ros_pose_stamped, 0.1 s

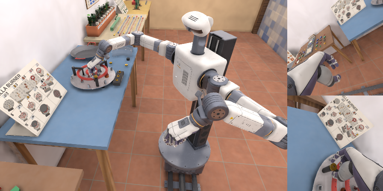R 602 -372 115, 0 0 -100, 100 2 0, 13, tips 4 27 124, 26 64 126, 7 45 70, -10 42 62, -21 41 56. L 420 410 223, 0 -1 -100, -94 34 0, 25, tips 15 -27 124, 24 -67 126, 7 -67 126, -10 -40 66, -21 -40 60. Base. Camera 709 778 819, -30 -72 -63, -92 39 -1
right_pose: {position: {x: 0.6015, y: -0.3716, z: 0.1146}, orientation: {x: -0.699, y: -0.715, z: 0.000, w: 0.003}}
right_gripper: {position: 0.0128}
right_thumb: {thumb_x: 0.0041, thumb_y: 0.0268, thumb_z: 0.1244}
right_index: {index_x: 0.0258, index_y: 0.0642, index_z: 0.1257}
right_middle: {middle_x: 0.0067, middle_y: 0.0448, middle_z: 0.0700}
right_ring: {ring_x: -0.0100, ring_y: 0.0416, ring_z: 0.0621}
right_little: {little_x: -0.0215, little_y: 0.0408, little_z: 0.0558}
left_pose: {position: {x: 0.4201, y: 0.4098, z: 0.2230}, orientation: {x: 0.574, y: -0.819, z: 0.003, w: 0.004}}
left_gripper: {position: 0.0250}
left_thumb: {thumb_x: 0.0148, thumb_y: -0.0267, thumb_z: 0.1243}
left_index: {index_x: 0.0238, index_y: -0.0668, index_z: 0.1255}
left_middle: {middle_x: 0.0068, middle_y: -0.0666, middle_z: 0.1256}
left_ring: {ring_x: -0.0098, ring_y: -0.0399, ring_z: 0.0660}
left_little: {little_x: -0.0212, little_y: -0.0395, little_z: 0.0595}
base: {forward: 0.0000, left: 0.0000, turn_left: 0.000}

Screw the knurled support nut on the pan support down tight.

right_pose: {position: {x: 0.6016, y: -0.3715, z: 0.1146}, orientation: {x: -0.699, y: -0.715, z: 0.000, w: 0.003}}
right_gripper: {position: 0.0020}
right_thumb: {thumb_x: 0.0023, thumb_y: 0.0354, thumb_z: 0.1239}
right_index: {index_x: 0.0292, index_y: 0.0567, index_z: 0.1247}
right_middle: {middle_x: 0.0067, middle_y: 0.0447, middle_z: 0.0691}
right_ring: {ring_x: -0.0101, ring_y: 0.0416, ring_z: 0.0623}
right_little: {little_x: -0.0211, little_y: 0.0409, little_z: 0.0557}
left_pose: {position: {x: 0.4201, y: 0.4099, z: 0.2227}, orientation: {x: 0.574, y: -0.819, z: 0.003, w: 0.004}}
left_gripper: {position: 0.0248}
left_thumb: {thumb_x: 0.0148, thumb_y: -0.0264, thumb_z: 0.1245}
left_ring: {ring_x: -0.0098, ring_y: -0.0399, ring_z: 0.0658}
left_little: {little_x: -0.0215, little_y: -0.0396, little_z: 0.0590}
